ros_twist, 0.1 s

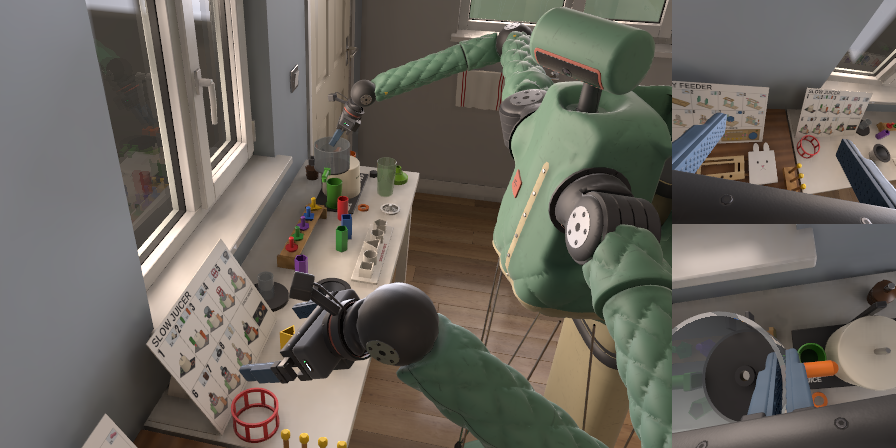R 534 -811 287, 48 -9 -87, -18 -98 0, 6. L 661 546 656, 66 -49 -57, -54 -84 10, 110. Base. Camera 614 1144 1230, -4 -83 -55, -100 4 1

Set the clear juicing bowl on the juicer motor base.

right_twist: {linear: {x: -0.032, y: -0.237, z: -0.030}, angular: {x: 0.00, y: 0.00, z: 0.00}}
right_gripper: {position: 0.000}
left_twist: {linear: {x: 0.000, y: 0.000, z: 0.000}, angular: {x: 0.00, y: 0.00, z: 0.00}}
left_gripper: {position: 0.110}
cmd_vel: {linear: {x: 0.000, y: 0.000}, angular: {z: 0.00}}
